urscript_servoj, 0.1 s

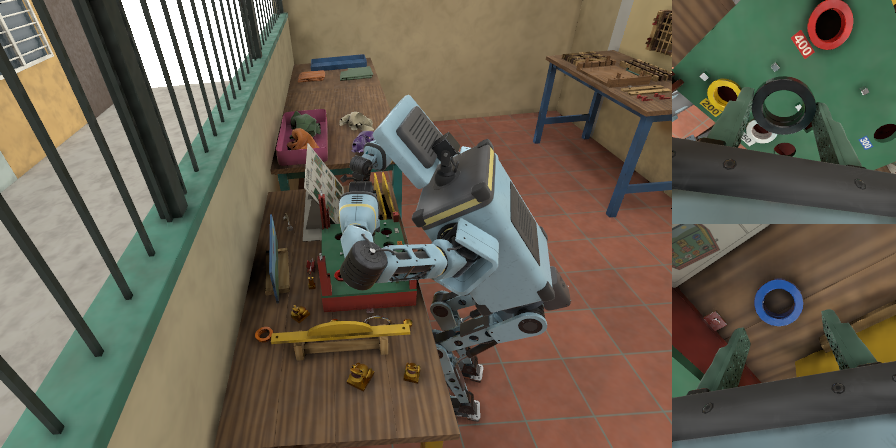R joints 133 46 -97 109 -85 87 58, 501 -210 79, 0 0 -100, 9 -100 0, 71. L joints 154 48 -95 127 -63 92 -41, 382 186 201, 0 0 -100, 87 -50 0, 57. Torso joints 292. Base. Camera 63 1210 1065, 30 -75 -58, -94 -32 -8
servoj([2.3200, 0.7962, -1.6994, 1.9046, -1.4792, 1.5204, 1.0123]) # right
rq_move(91) # right
servoj([2.6942, 0.8446, -1.6606, 2.2207, -1.1070, 1.6054, -0.7225]) # left
rq_move(124) # left
set_torso([0.292])
set_base([0.000, 0.000, 0.0000])

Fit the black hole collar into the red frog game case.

servoj([2.2996, 0.7756, -1.7093, 1.8855, -1.5014, 1.4961, 1.0152]) # right
servoj([2.6660, 0.6981, -1.6712, 2.2048, -1.1284, 1.5205, -0.5956]) # left
rq_move(146) # left
